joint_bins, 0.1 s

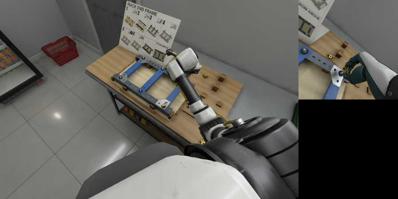R joints 10 25 99 -8 -92 62, 440 -456 129, 0 0 -100, 43 -90 0, 8, tips 15 34 125, 24 57 126, 6 56 125, -10 43 56, -22 41 51. Torso joints 440. Base. Head -26 57. Camera 52 -33 709, 48 -23 -84, -44 -90 0

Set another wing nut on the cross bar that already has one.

128 128 128 128 128 128 0 128 128 128 128 128 128 128 128 128 128 128 128 128 128 128 128 128 128 128 128 128
